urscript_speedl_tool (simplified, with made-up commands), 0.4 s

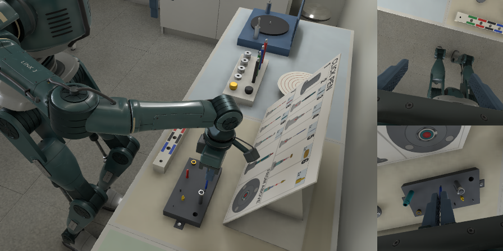R 82 706 538, -6 100 -2, -35 -4 -94, 4. L -56 465 962, 0 100 0, -35 0 -94, 110. Base. Camera 803, 3 70 71, 100 -4 0

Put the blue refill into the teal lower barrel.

right: speedl(in_tool([-0.007, -0.028, -0.121, 0.00, 0.00, 0.00]), a=5)
right: rq_move(255)
left: speedl(in_tool([0.000, 0.000, 0.000, 0.00, 0.00, 0.00]), a=5)
left: rq_move(0)
set_base([0.000, 0.000, 0.000])
